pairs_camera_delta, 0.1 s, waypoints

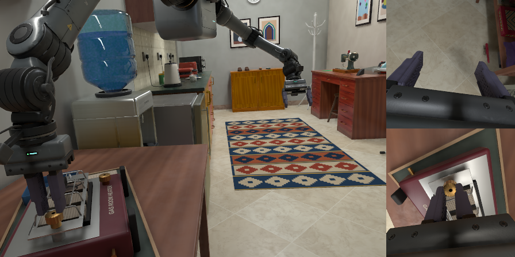R -255 138 491, 7 96 26, -99 11 -12, 20. L 477 -115 1235, -5 84 -54, -98 6 18, 94. Base. Camera 378, -8 -96 -25

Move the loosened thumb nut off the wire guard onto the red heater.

R: position x=+1 y=-1 z=+0 rotation rx=-0.1 ry=+0.6 rz=+0.1 grip=+16 | L: position x=+0 y=+0 z=+0 | base forward=+0 left=+0 turn_left=+0.0
